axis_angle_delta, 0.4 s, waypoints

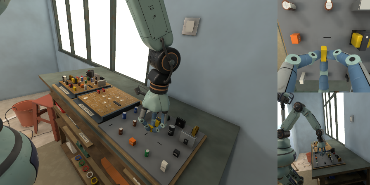R 405 -194 878, 0 0 -100, 86 -50 0, 10, tips 0 -14 146, 12 7 146, -10 6 146. Base. Camera 64 -404 1197, 69 59 -42, 68 -73 9

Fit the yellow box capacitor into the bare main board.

position: -3.0 15.3 0.1; rotation: 0.98 -0.21 -0.05 0.5; gripper: 0.0; thumb: 0.0 0.3 -0.1; index: -0.4 -0.3 -0.2; middle: 0.3 -0.2 -0.2
base: 0.0 0.0 0.0
